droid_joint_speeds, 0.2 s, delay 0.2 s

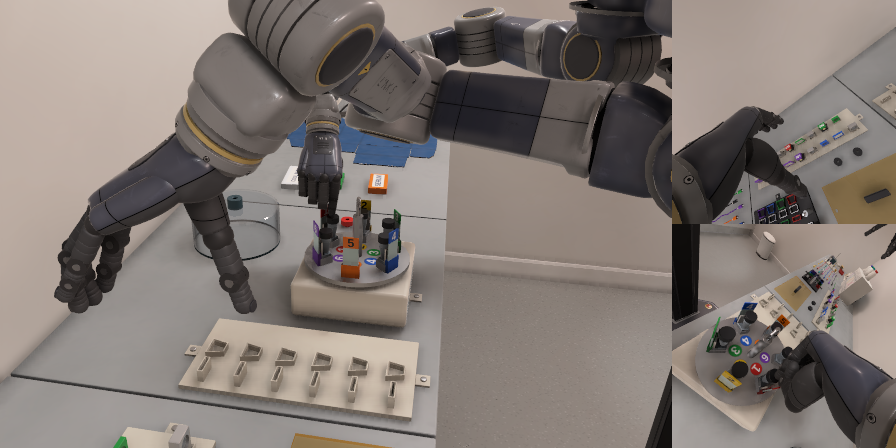R joints 53 85 -104 67 129 -76 -96, 486 -258 149, 0 1 -100, -18 98 1, 0, tips 21 44 81, 18 42 122, 7 44 74, -10 40 67, -23 38 60. L joints -22 91 67 100 -58 -102 -68, 496 345 359, 0 0 -100, -100 0 0, 96, tips 15 12 123, 21 -106 124, 4 -106 125, -13 -107 122, -28 -104 102. Torso joints 694. Base. Camera 302 710 612, 16 -88 -44, -98 -18 1

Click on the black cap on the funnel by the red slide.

[0.07, 0.08, 0.06, 0.13, 0.00, -0.01, 0.10, 1.00, 0.000, 0.000, 0.000, 0.000, 0.000, 0.000, 0.000, 0.000, 0.000, 0.000, 0.000, 0.000, 0.000, 0.000, 0.000, 0.01, 0.01, 0.00, 0.02, 0.00, -0.02, -0.03, 0.00, 0.000, 0.000, 0.000, 0.000, 0.000, 0.000, 0.000, 0.000, 0.000, 0.000, 0.000, 0.000, 0.000, 0.000, 0.000, 0.001, 0.000, 0.000, 0.00]
